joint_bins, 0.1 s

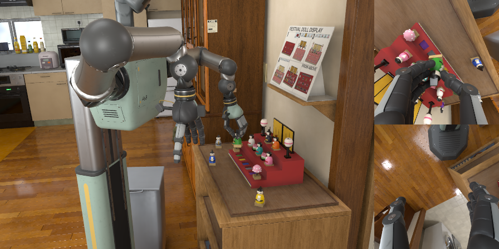R joints 121 48 -95 144 -84 27 97, 337 -186 369, 0 0 -100, 0 100 0, 126, tips 0 -75 145, 23 74 147, 0 74 147, -23 74 147. L joints 86 87 -94 139 -82 -17 128, 354 392 216, 18 8 -98, -96 23 -16, 16, tips 0 15 145, 23 -11 146, 0 -19 147, -23 -11 145. Torso joints 781. Base. Camera 674 -1021 727, -35 88 -30, 93 36 -4

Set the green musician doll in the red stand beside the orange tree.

128 128 128 128 128 128 128 255 128 128 128 128 128 128 128 128 128 128 128 128 124 140 127 129 130 121 139 3 128 128 128 128 128 128 128 128 128 128 128 128 128 128 128 128
